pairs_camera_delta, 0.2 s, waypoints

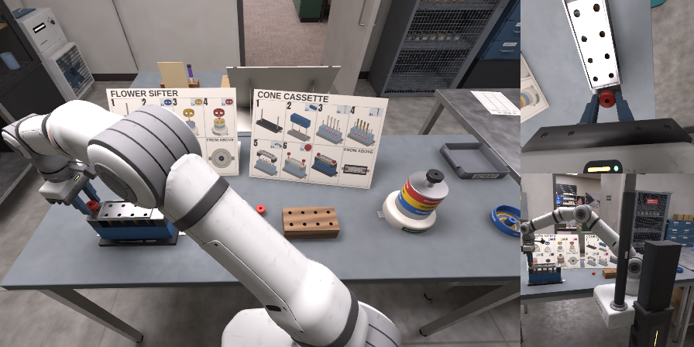R -440 80 659, 0 68 73, -12 73 -68, 29. Base. Camera 684, 0 -68 -73

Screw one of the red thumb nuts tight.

position x=+0 y=+0 z=+0 rotation rx=+0.0 ry=+18.3 rz=+19.8 grip=-11 | base forward=+0 left=+0 turn_left=+0.0
